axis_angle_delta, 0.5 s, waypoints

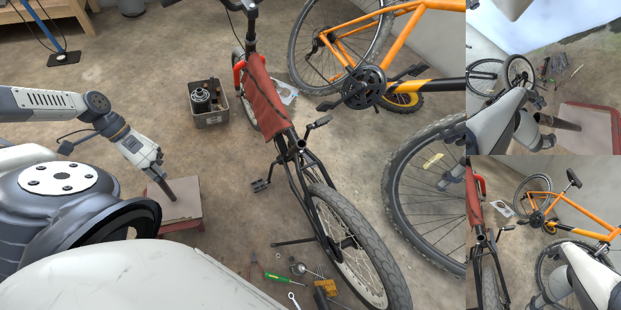R 453 -207 668, 0 0 -100, 100 0 0, 96, tips 15 -12 123, 21 106 124, 4 106 125, -13 107 122, -28 104 102. L 207 381 454, 5 2 -100, 9 100 3, 56, tips 15 -11 124, 24 -82 125, 6 -82 125, -10 -41 63, -22 -40 57. Camera 99 34 983, 45 26 -85, 51 -86 0

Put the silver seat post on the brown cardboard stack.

right position: 0.0 0.0 0.0
left position: 0.0 0.0 1.5; gripper: 5.7; thumb: 0.0 0.0 0.0; index: 0.0 0.0 0.0; middle: 0.0 0.0 0.0; ring: 0.0 0.1 0.2; little: 0.0 0.0 0.2
